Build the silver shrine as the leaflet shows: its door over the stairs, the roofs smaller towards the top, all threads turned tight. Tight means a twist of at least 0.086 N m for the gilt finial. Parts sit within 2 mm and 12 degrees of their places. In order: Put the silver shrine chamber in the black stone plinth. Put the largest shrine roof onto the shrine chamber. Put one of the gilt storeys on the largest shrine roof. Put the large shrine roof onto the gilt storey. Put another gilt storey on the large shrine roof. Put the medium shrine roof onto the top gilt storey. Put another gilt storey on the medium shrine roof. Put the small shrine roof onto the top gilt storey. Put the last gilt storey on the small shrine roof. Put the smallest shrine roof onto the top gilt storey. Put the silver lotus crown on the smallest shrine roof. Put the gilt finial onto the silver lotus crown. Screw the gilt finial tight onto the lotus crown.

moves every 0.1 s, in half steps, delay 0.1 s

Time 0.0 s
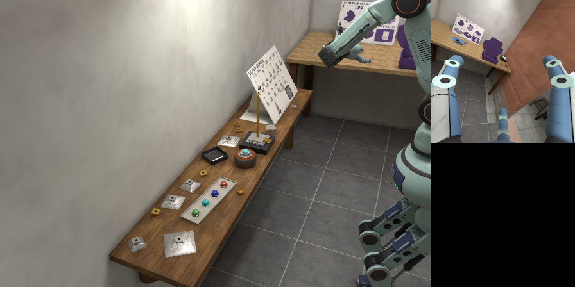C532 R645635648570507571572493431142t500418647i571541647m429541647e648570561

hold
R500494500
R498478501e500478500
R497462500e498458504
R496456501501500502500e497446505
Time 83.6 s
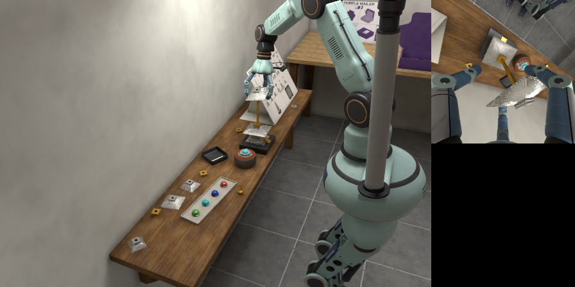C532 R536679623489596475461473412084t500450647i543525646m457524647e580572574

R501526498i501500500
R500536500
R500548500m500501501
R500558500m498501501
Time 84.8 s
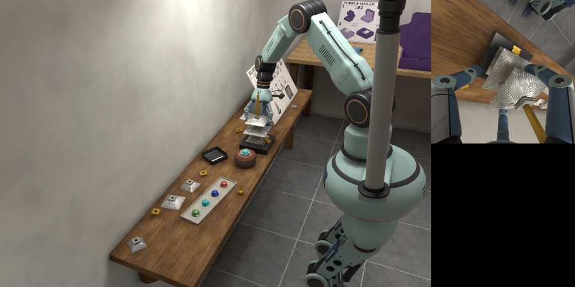C532 R536712623489596475461473412086t500450647i545525647m456525647e572588587

hold
hold
Rt500498500i499501500m499501500
Rt500487500i510508500m488507500
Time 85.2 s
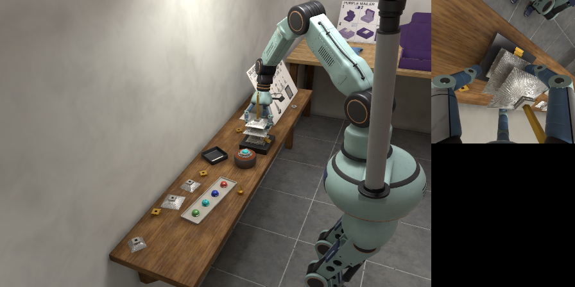C532 R536713623489596476461473412086t500449647i544525647m456525647e572588587

Ri512509500m486508500
R500500500m491505499
Ri504501499m498501499
Ri500499500
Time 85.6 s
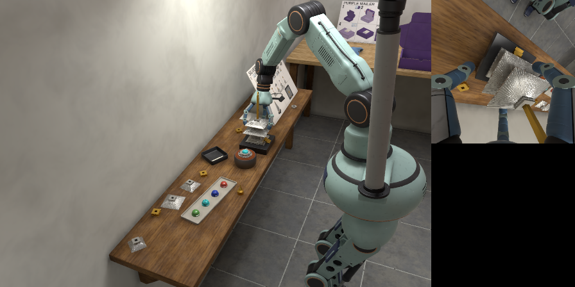C532 R536713623489596476461473412111t500437647i555532647m445532646e572588587

hold
hold
Ri500499500
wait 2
R503478507t500507500i494497500m507496500
R506452512t500512500i490494500m511494500
R509428519501502498500i490494500m511494500
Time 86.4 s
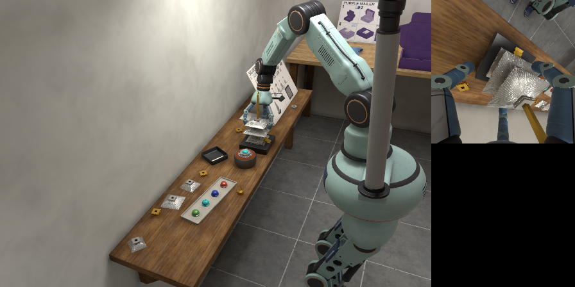C532 R537710624489596476461473412104t500440647i552530647m448530646e574586586

R508416523502506497500t500507500i501501500m511494500
R503414537507512493500m511494500
R496424554510518490500t500504500m510494501
R480450569513520489500t500506500m510494501
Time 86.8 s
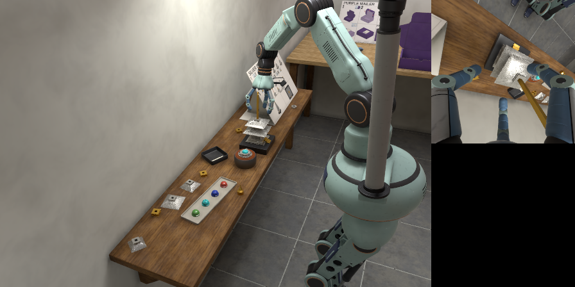C532 R538692631490598481454478414086t500450647i550529647m462522646e577579581

R461478578513520489500t500511500m510494500
R435494559514522491500t500512500m505497500
R418504532516522492500t500512500m505497500
R419528506516520492500t500501499i498498500m503498499
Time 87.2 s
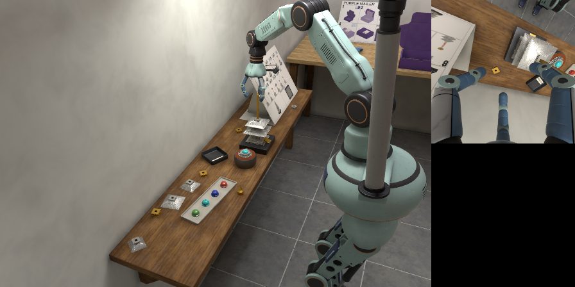C532 R527688645496600491440490421071t500462647i551530647m471517647e570587584

R429556493515520493500t500503499i491495500m508495498
R451580492511512495500t500505500m502499500
R474594496t500504500i490494500
R490600497t500504500i490494500
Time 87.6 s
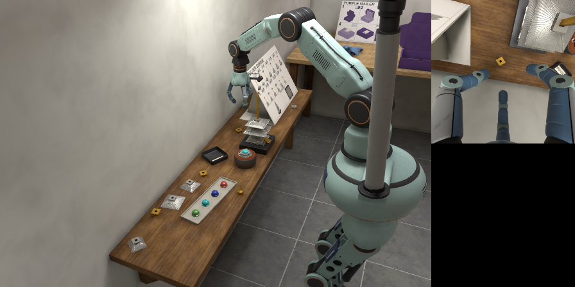C532 R514701644501600500431500428058t500467646i544525647m476514646e561597586

R496598499i490494500
R498582499t500502500i490494500
R500562500i489494500
R500534500t500503500i497498499m503498499
